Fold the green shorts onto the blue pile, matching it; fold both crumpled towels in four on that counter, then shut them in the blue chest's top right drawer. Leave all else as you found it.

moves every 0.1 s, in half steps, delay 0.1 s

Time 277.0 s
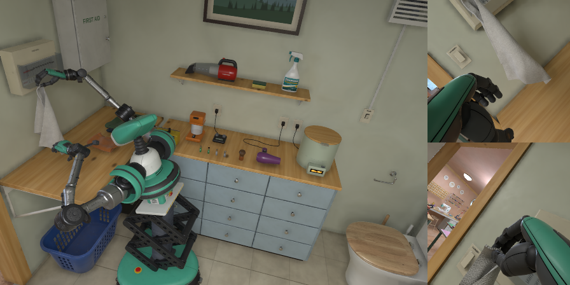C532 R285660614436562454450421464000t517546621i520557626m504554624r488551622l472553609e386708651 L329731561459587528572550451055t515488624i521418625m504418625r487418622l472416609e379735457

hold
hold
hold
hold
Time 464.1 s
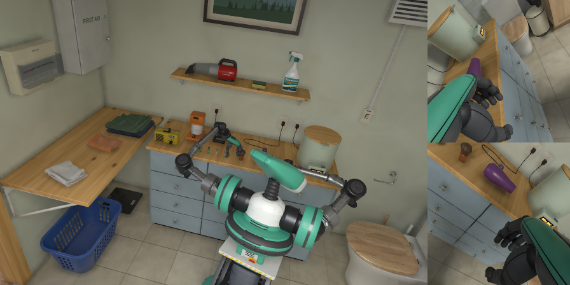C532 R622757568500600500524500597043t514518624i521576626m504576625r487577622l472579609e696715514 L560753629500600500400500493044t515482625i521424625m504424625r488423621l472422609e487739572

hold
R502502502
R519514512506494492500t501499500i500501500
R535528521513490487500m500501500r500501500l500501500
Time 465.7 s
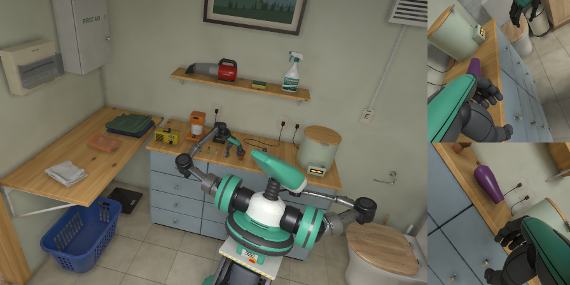C532 R650780585529586542488460591048t515515624i521578626m504579625r487579622l472581609e711734496 L560753629500600500400500493044t515482625i521424625m504424625r488423621l472422609e487739572

R532534513517488484500
R531534511517488484500t500499500l500501500
R529536510519488483500
R528536508519486483500t500499500i500501500m500501500e506526474
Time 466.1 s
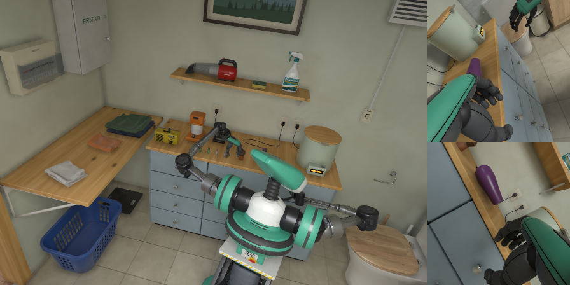C532 R657789589535574557472450582050t515514624i521579626m504579625r487580622l472582609e713741490 L560753629500600500400500493044t515482625i521424625m504424625r488423621l472422609e487739572

R528534508519486483500
R528532508519486483500r500501500
R528534508519488483500
R527534510518488481500t500499500l500501500
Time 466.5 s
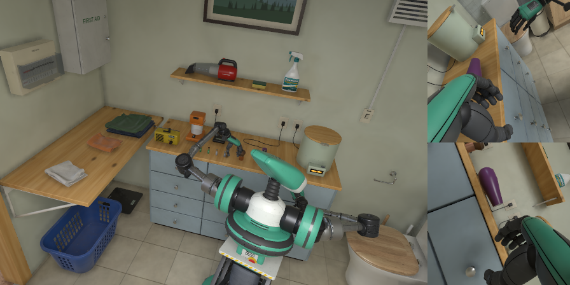C532 R664796591537561570458444571051t515514624i521580626m504580625r487581622l472582609e714747485 L560753629500600500400500493044t515482625i521424625m504424625r488423621l472422609e487739572

R527534508518486481500
R526534506519486483500i500501500m500501500
R526534506521486483500e498520498
R524534507521486483500t500499500r500501500
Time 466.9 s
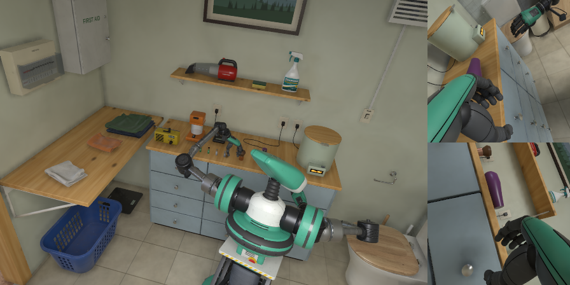C532 R669802593537547580445441559052t515513624i521580626m504581625r487581622l472583609e713752483 L560753629500600500400500493044t515482625i521424625m504424625r488423621l472422609e487739572

R522532507518486481500
R522532505518486481500i500501500m500501500l500501500
R522532505519486483500
R521532503519486483500r500501500
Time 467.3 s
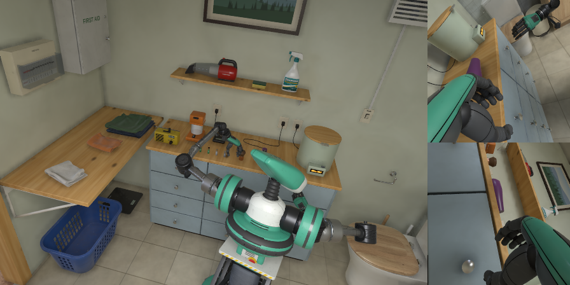C532 R674810595532528591430442542054t515512624i522581626m504582625r487582622l472584609e712756485 L560753629500600500400500493044t515482625i521424625m504424625r488423621l472422609e487739572

R521532503518486481500
R519534502518488481500t500499500i499501500e491528514
R519532502519488483500e489530517
R516530500517488484500
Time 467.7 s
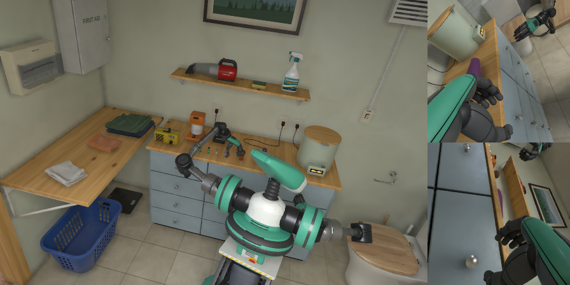C532 R678816596526513596420447529055t515512624i521582626m504582625r487582622l472584609e710762489 L560753629500600500400500493044t515482625i521424625m504424625r488423621l472422609e487739572

R510518500510492490500
hold
R500498500
hold
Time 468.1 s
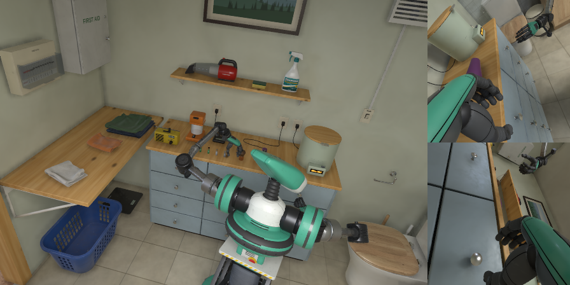C532 R679819596522505597416450521056t515512624i521582626m504582625r487582622l472584609e709764491 L560753629500600500400500493044t515482625i521424625m504424625r488423621l472422609e487739572

R500498502
R502500516
R503500530
R502500536
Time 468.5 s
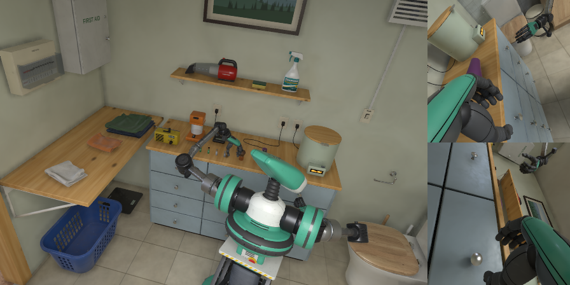C532 R679819598522505597416450521056t515511624i521582626m504582625r487582622l472584609e709764494 L560753629500600500400500493044t515482625i521424625m504424625r488423621l472422609e487739572

R504500536
R504500536
R502500536
R504500536
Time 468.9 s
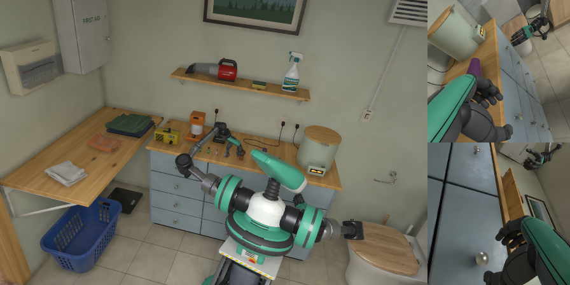C532 R680819607522505597416450521056t515511624i521582626m504582625r487582622l472584609e706766499 L560753629500600500400500493044t515482625i521424625m504424625r488423621l472422609e487739572

R504500534
R501500520
hold
hold
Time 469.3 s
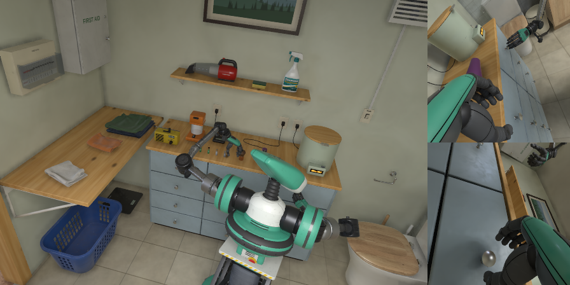C532 R681819612522505597416450521056t515511624i521582626m504582625r487582622l472584609e704767503 L560753629500600500400500493044t515482625i521424625m504424625r488423621l472422609e487739572

hold
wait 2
R502500508t500501500i500499500r500499500
R504500516t500502500i500498500m500499500r500498500l501499500
R504500518t500505500
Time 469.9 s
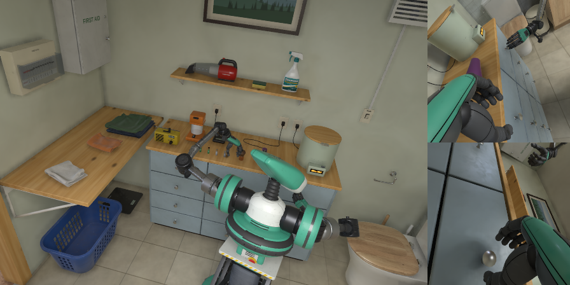C532 R681819614522505597416450522054t515512624i521581626m504582625r487582622l472584609e704767504 L560753629500600500400500493044t515482625i521424625m504424625r488423621l472422609e487739572

R502500518t500502500i500498500m500498500r500498500l500499500
R504502518t500504500i500498500l500498500
R504502518t501509499i500495499m500497499r500498500l500498500
R502500518t500501500i500499500m500499500l500498500
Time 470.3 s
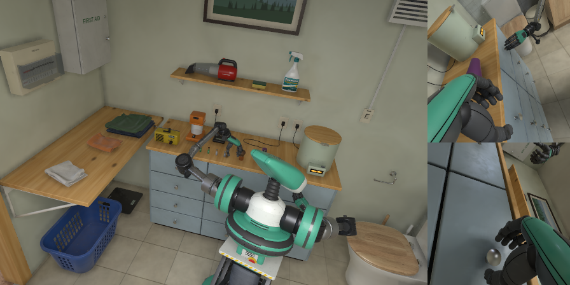C532 R682820617522505597416450521048t515516624i521579626m504580625r487580622l473582609e702768507 L560753629500600500400500493044t515482625i521424625m504424625r488423621l472422609e487739572

R504500516t500497500m500499500
R502500510
hold
hold
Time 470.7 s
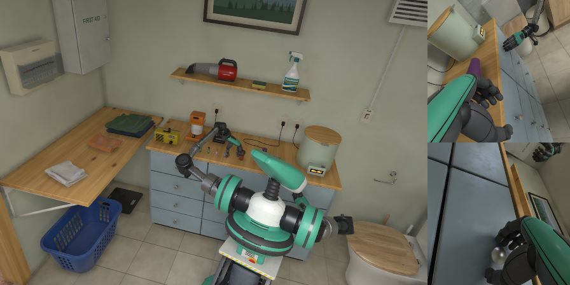C532 R682820620522505597416450521048t515516624i521578626m504579625r487579622l473581609e700769509 L560753629500600500400500493044t515482625i521424625m504424625r488423621l472422609e487739572

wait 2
Rt500503500i500497500m500497500r500497500l500498500
Rt500505500m500499500l500497500
Rt501514498i500493499m500497499
Rt500502500i500498500m500499500
Rt500508499i500494499m500496500r500497500l500497500
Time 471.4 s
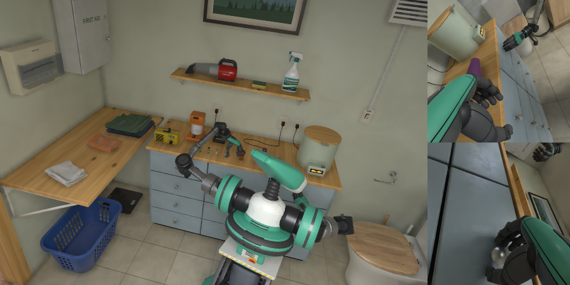C532 R683820620522505597416450522035t516524623i520573625m504576625r487576622l473578609e700769509 L560753629500600500400500493044t515482625i521424625m504424625r488423621l472422609e487739572

Rt499497501i501499500m500499500l500499500
Rt500501500i500498500l500498500
Rt500496501i500502501m500499501
Rt500501500i500499500r500497500l500498500
Rt500501500i500498500m500495500l500496500
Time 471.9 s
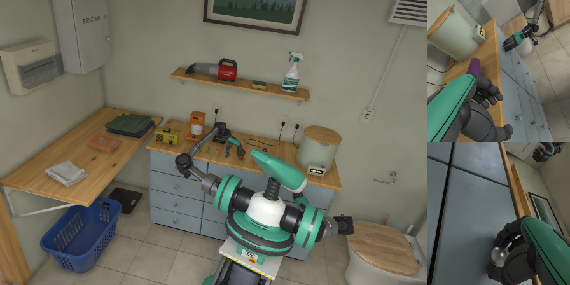C532 R683820620522505597416450522034t515523624i521571625m504573626r487572622l473575609e700769509 L560753629500600500400500493044t515482625i521424625m504424625r488423621l472422609e487739572

Rt500504499m500499499r500497500
Rt501511498i500494499m500498499
Rt500502500i500499500m500499500r500497500l500497500
Rt501511497i500494498m500496499r500495500l500495500
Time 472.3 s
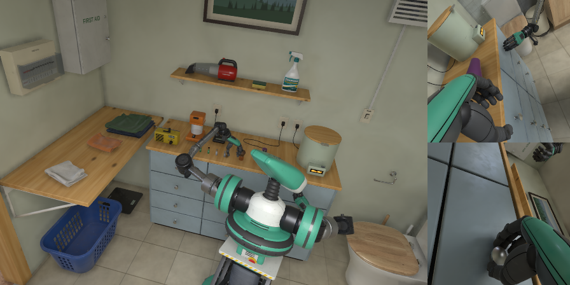C532 R683820620522505597416450522026t516528624i521567625m504571625r487569622l473571609e700769509 L560753629500600500400500493044t515482625i521424625m504424625r488423621l472422609e487739572

Rt502523492i500489497m500493498
Rt503530488i500486495m500492497
Rt502526490i500491497
Rt501516494i499493498m500497500r500497500l500497500
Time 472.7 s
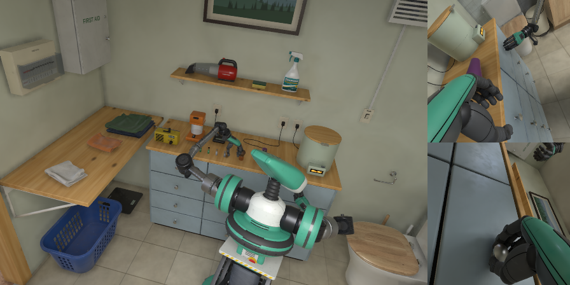C532 R684821620522506597416450522008t517537621i521559622m504562622r487565622l473567609e700769509 L560754629500600500400500493044t515482625i521424625m504424625r488423621l472422609e487739572

Rt500512496
Rt501520492i499491498m500497500
Rt502522490i500491497
Rt502524489i500490496m500497499
Rt502527488i500488496m500495499r500497500l500497500
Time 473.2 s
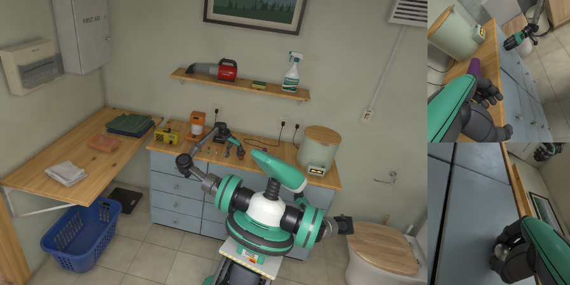C532 R684821620522505597416450522007t517537622i521557622m504560623r487562622l473564609e700769509 L560753629500600500400500493044t515482625i521424625m504424625r488423621l472422609e487739572

hold
Rm500494499l500497500
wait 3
R493492497
R493494495
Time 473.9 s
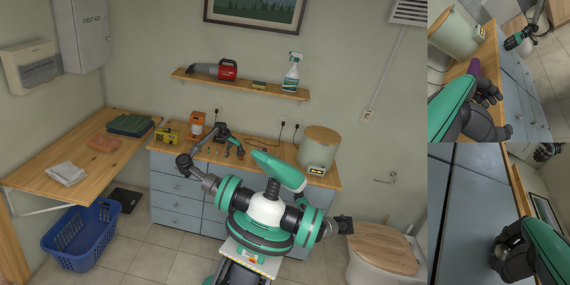C532 R684821620522505597416450522007t516536622i522556623m504560623r487559622l473561609e700769509 L560753629500600500400500493044t515482625i521424625m504424625r488423621l472422609e487739572

R494496493
R493496489
R493496487
R493496485
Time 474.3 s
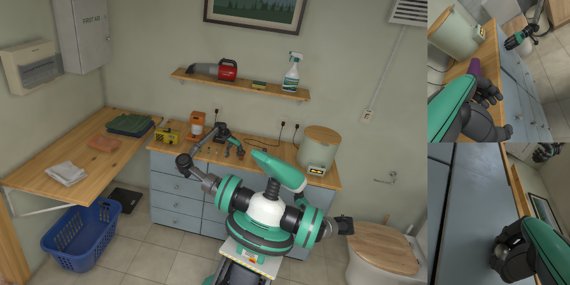C532 R683821618522505597416450521007t516537622i522557623m504560623r487559622l473561609e701769508 L560753629500600500400500493044t515482625i521424625m504424625r488423621l472422609e487739572

R492496481
R493496477m501493497
R492496473
R491496469
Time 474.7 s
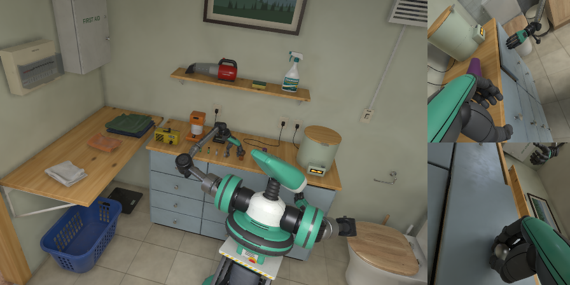C532 R682821613522505597416450521007t516537622i522557623m504561623r487559622l473561609e703768504 L560754629500600500400500493044t515482625i521424625m504424625r488423621l472422609e487739572

R490498467e514488480
R490498465e514488480
R489498461e515490474
R487498460
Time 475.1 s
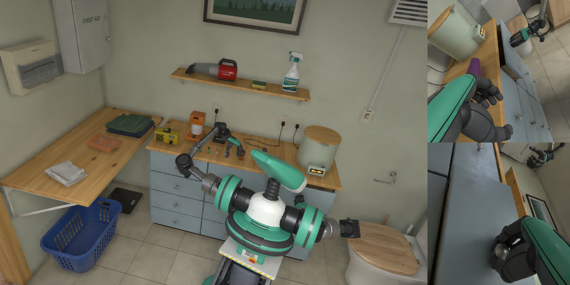C532 R681821606522505597416450521007t517537622i522557623m504561623r487559622l473561609e706767500 L560753629500600500400500493044t515482625i521424625m504424625r488423621l472422609e487739572

R490498474
hold
hold
Rt502525489i498488495m501492497
R497498495
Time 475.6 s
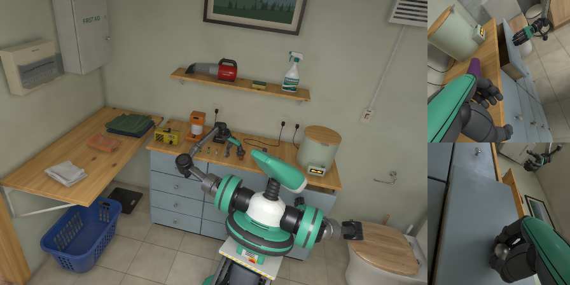C532 R680821604522505597416450521007t516537622i522557623m504561623r487559622l473561609e707766497 L560753629500600500400500493044t515482625i521424625m504424625r488423621l472422609e487739572

R492498473
R486498450
R484498438
R484498440
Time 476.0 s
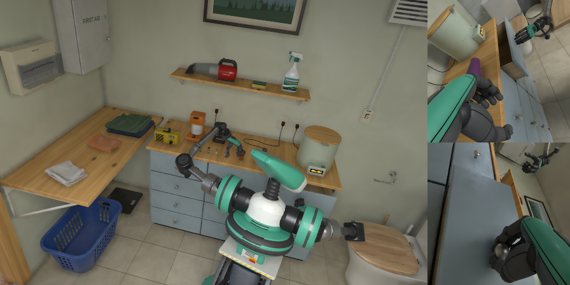C532 R678821595522505597416450521007t516537622i521557623m504561623r487559622l473561609e709765491 L560753629500600500400500493044t515482625i521424625m504424625r488423621l472422609e487739572

R485498444
R486498446
R486498448e506498455
R486498450
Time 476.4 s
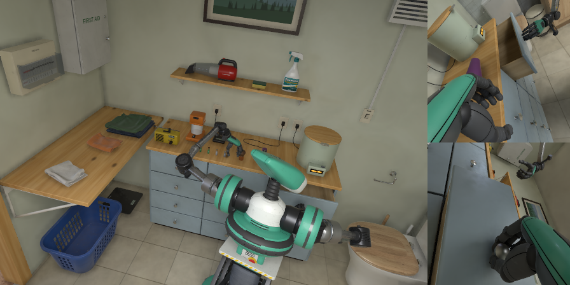C532 R676821584522505597416450521007t516537622i521557623m504561623r487559622l473561609e711764483 L560754629500600500400500493044t515482625i521424625m504424625r488423621l472422609e487739572

R487498452
R487498454
R488498458
R489498460
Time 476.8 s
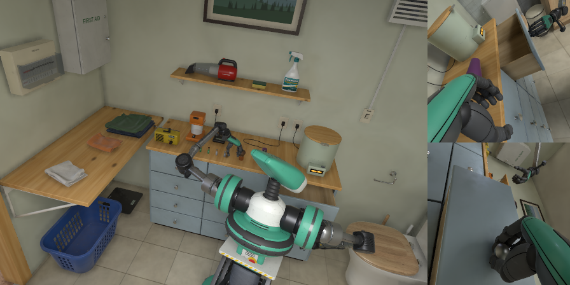C532 R674821575522505597416450521007t516537622i521557623m504561623r487559622l473561609e712764476 L560754629500600500400500493044t515482625i521424625m504424625r488423621l472422609e487739572

R489498461
R490498463e500500465
R490500465
R490500467
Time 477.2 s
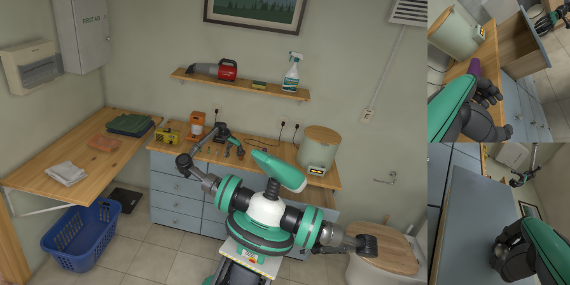C532 R672821567522504597416450521007t516537622i521557623m504561623r487559622l473561609e712763469 L560754629500600500400500493044t515482625i521424625m504424625r488423621l472422609e487739572

R491498469t501525489m501491496
R491498471
R492500475
R493500479
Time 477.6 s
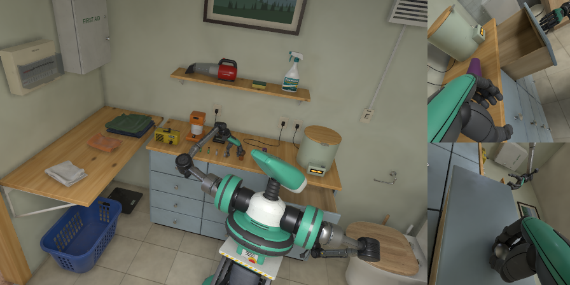C532 R670821560522504597416450521007t516537622i521557623m505561623r487559622l473561609e711763466 L560753629500600500400500493044t515482625i521424625m504424625r488423621l472422609e487739572

R494498485
hold
hold
hold
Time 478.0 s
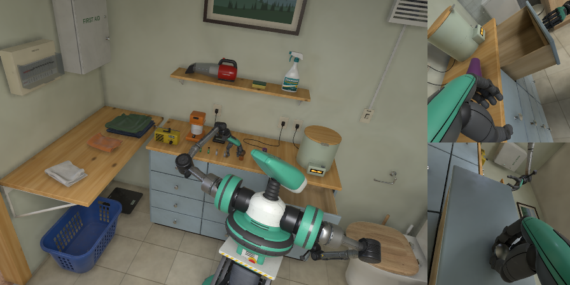C532 R670821559522505597416450521007t516537622i521557623m505561623r487559622l473561609e711762465 L560753629500600500400500493044t515482625i521424625m504424625r488423621l472422609e487739572

R498498490
R496498481
R492498475
R493498477
R494498485
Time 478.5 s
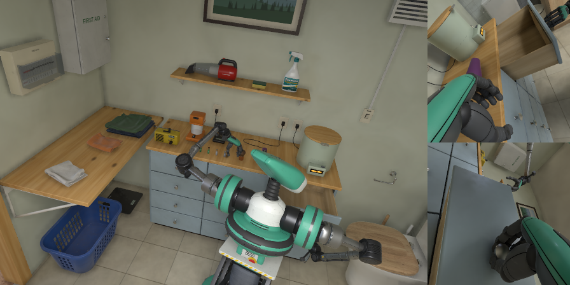C532 R669821554522505597416450521007t516537622i521557623m505561623r487559622l473561609e711762462 L560753629500600500400500493044t515482625i521424625m504424625r488423621l472422609e487739572

hold
hold
hold
R497498488
